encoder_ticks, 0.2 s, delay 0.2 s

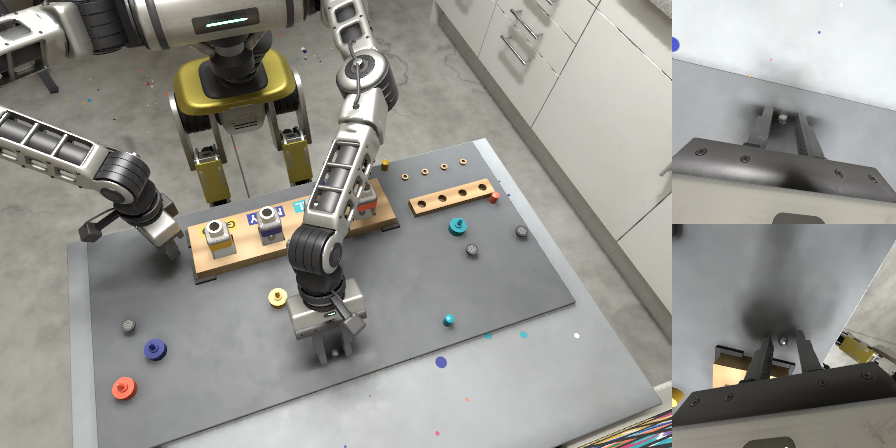R joints 115 49 -126 116 -82 68 120, 392 -209 24, 0 1 -100, -86 -51 0, 32. L joints 92 -4 -112 36 -89 60 45, 670 27 27, 42 1 -91, 1 -100 0, 32. Torso joints 367. Base. Camera 869 -47 763, -50 18 -85, 31 95 2
3353,2602,616,3369,1117,2821,3414,32,3096,2005,777,2459,1039,2735,2557,32,367,0,0,2048

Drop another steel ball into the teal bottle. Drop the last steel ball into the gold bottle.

3351,2597,615,3368,1114,2823,3418,3,3093,2005,781,2453,1042,2732,2551,3,367,0,0,2048
